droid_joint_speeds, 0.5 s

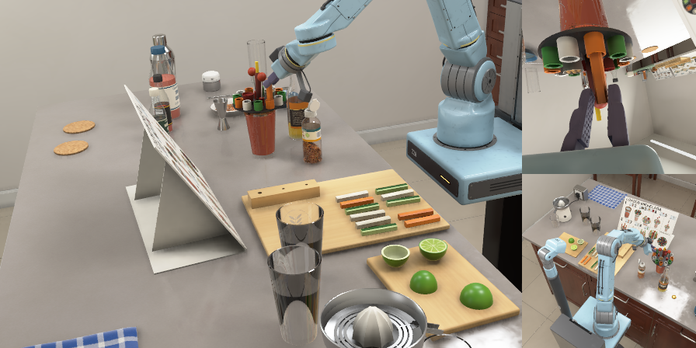R joints -30 22 -23 110 -71 47 94, 588 -23 221, 46 -59 -66, 79 61 0, 17. Torso joints 575. Base. Camera 930 1490 714, -18 -89 -43, -97 23 -8

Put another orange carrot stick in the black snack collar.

[0.03, -0.07, 0.05, -0.07, 0.12, 0.10, -0.27, 0.76, 0.000, 0.000, 0.000, 0.000]
